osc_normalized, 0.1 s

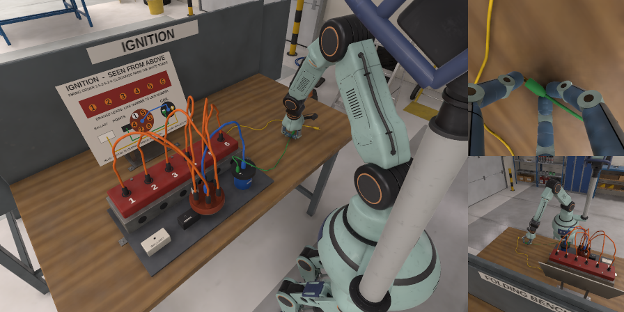R 373 -336 858, 6 -33 -94, -16 93 -33, 22, tips 0 -38 147, 9 4 147, -8 4 147. Base. Camera 32 579 1621, 43 -58 -69, -80 -60 1

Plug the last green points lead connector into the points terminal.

[-0.005, 0.001, -0.006, -0.051, -0.012, 0.000, 0.92, 0.000, 0.008, 0.004, -0.012, 0.000, -0.001, 0.007, 0.005, -0.002, 0.000, 0.000, 0.000]
